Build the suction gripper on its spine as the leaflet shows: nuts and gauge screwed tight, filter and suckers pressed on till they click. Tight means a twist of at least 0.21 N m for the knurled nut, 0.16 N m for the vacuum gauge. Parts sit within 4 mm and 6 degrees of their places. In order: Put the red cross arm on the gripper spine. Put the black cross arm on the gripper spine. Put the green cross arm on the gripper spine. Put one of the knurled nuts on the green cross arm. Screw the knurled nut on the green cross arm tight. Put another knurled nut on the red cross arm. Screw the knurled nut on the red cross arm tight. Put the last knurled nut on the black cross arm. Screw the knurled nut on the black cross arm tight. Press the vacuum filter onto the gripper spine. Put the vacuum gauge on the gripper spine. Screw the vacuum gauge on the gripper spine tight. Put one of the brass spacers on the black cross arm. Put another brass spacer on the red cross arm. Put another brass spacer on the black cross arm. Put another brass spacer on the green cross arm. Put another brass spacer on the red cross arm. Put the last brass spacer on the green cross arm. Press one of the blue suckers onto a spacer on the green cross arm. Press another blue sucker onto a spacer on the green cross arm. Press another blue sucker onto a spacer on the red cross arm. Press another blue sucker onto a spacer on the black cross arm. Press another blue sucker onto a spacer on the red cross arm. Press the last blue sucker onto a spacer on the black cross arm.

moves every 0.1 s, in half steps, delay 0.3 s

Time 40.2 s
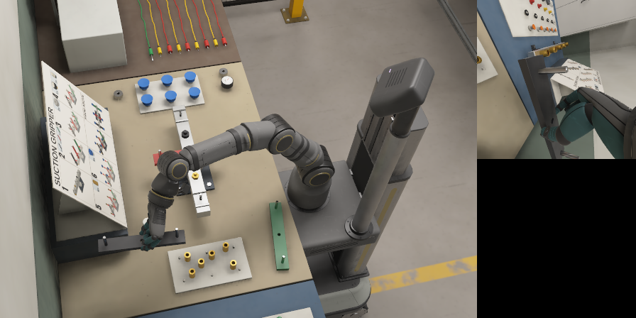C556 R457864440444582490518500402018t514518604i513560605m506538553e542840510

R512540506
R502530502
hold
hold
hold
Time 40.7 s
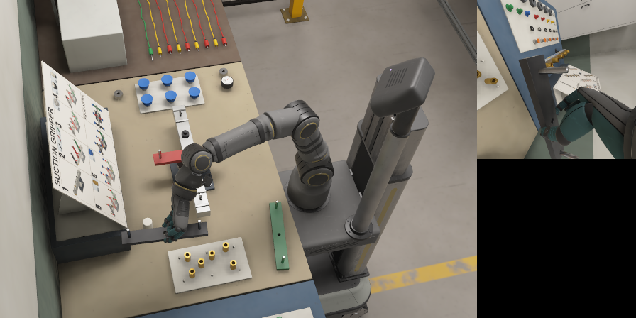C556 R470866445444582490518500402018t514518604i513560605m506538553e555833515

hold
B500497500
Rt502538482 B500488500
B500474499
B500460499
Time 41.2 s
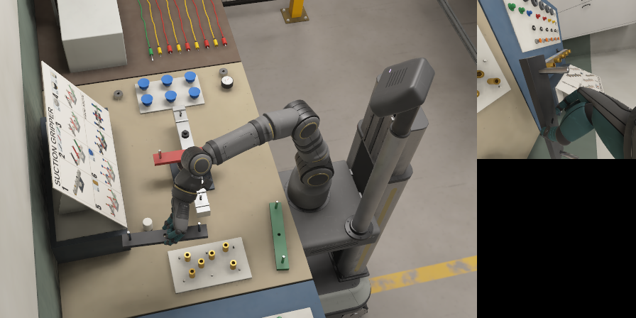C556 R470868445444583490518500402018t514518604i513560605m506538553e555833515

B500450499
B499442499
B499437499
B499435499
B500438499
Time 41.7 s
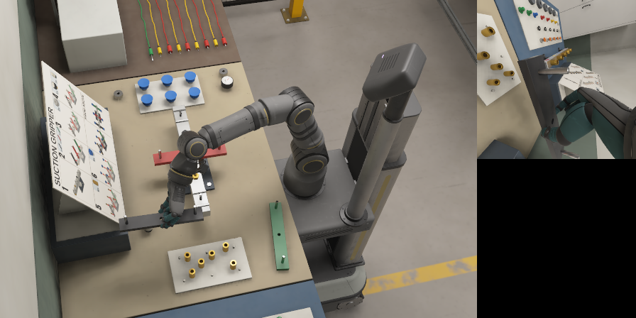C556 R466868460444583490518500402018t513518604i513560605m506538553e551833530

B500443499
B500451499
R502498500 B500462499
B500476500
B500490500
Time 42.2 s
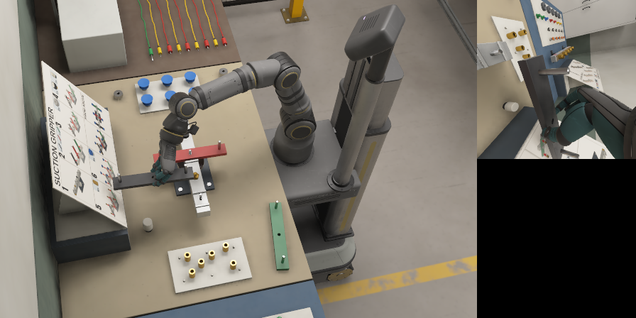C556 R458868492444583490517500402018t512518604i513560605m506538553e544833561

hold
hold
hold
hold
hold
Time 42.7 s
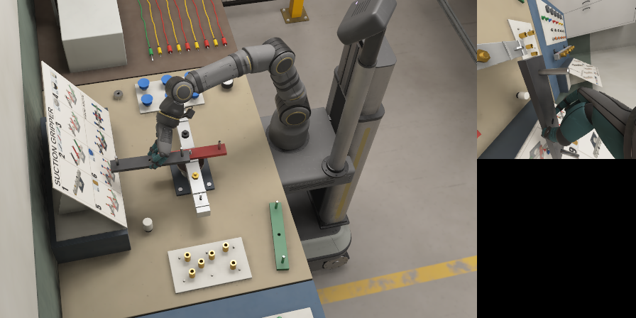C556 R456868503444583490517500402018t512518604i513560605m506538553e542833572

hold
R502488500
R508480498
R530480485500498500500
R556490473
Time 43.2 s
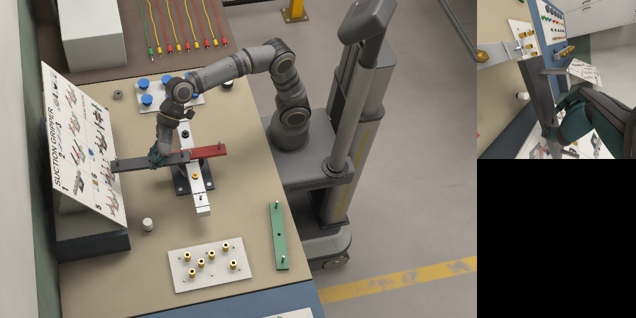C556 R456868503444583490517500402018t512518604i513560605m506538553e542833572

R583504459500496500500
R601516454500496500500
R611532456500494500500
R613546464500494500500t505538482
R604556472
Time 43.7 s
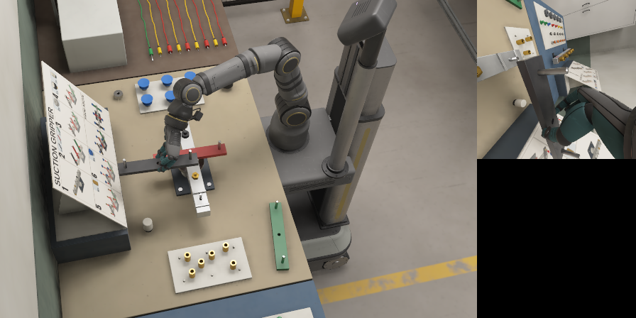C556 R463866498444582490518500402018t512518604i513560605m506538553e547832572

R592558478500496498500
R562554487
R536546493
R512532500500498500500
R504520502
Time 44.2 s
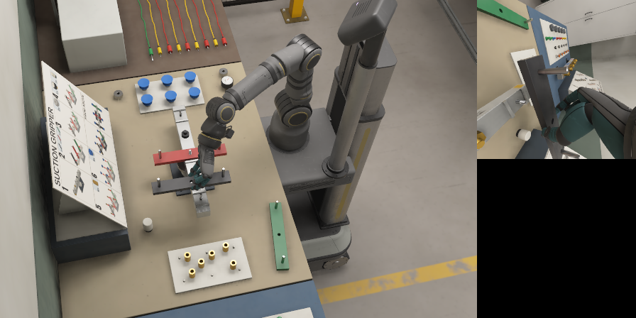C556 R486876490444582488522500402018t513518604i513560605m506538553e561830574

R500510502
R500506502
hold
hold
hold
